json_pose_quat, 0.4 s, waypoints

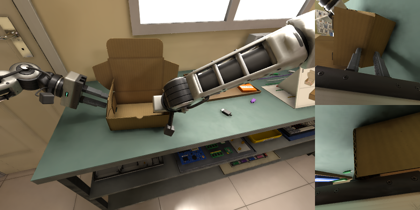R 481 11 804, 60 14 -79, -22 98 1, 9. L 441 229 858, 19 -84 -51, -12 50 -86, 30. Base. Head 6 41. Camera 123 9 1135, 75 8 -66, 10 -99 0
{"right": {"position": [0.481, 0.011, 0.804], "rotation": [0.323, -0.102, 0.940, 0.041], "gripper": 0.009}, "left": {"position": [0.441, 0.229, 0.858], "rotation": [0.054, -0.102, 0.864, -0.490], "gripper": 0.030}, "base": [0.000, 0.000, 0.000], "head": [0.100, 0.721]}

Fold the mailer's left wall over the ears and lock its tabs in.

{"right": {"position": [0.481, 0.011, 0.802], "rotation": [0.325, -0.101, 0.940, 0.035], "gripper": 0.000}, "left": {"position": [0.443, 0.207, 0.860], "rotation": [0.113, -0.132, 0.903, -0.393], "gripper": 0.043}, "head": [0.098, 0.720]}
